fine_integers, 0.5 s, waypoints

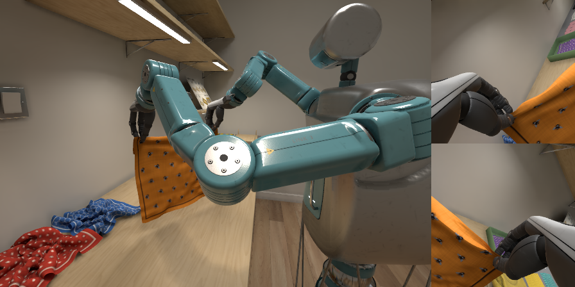R 480 -135 1097, 21 -16 -97, 78 -57 26, 0, tips 16 43 122, 21 58 124, 4 58 124. L 651 83 1098, 20 -16 -97, -80 54 -26, 0, tips 16 -41 123, 21 -56 125, 4 -55 124. Base. Camera 308 655 1220, 20 -96 -22, -98 -20 1
48038,-13505,109741,25817,13168,1660,13,1585,4266,12202,2097,5751,12402,382,5807,12415,65139,8305,109753,-14166,26587,-3614,0,1622,-4116,12292,2146,-5571,12490,405,-5547,12393,0,0,0

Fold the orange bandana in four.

48045,-13523,109700,25815,13178,1653,0,1585,4845,11997,2052,5318,12300,399,5660,12386,65135,8332,109730,-14181,26578,-3616,40,1617,-4836,12052,2073,-4779,12188,419,-5305,12287,20,-26,-3
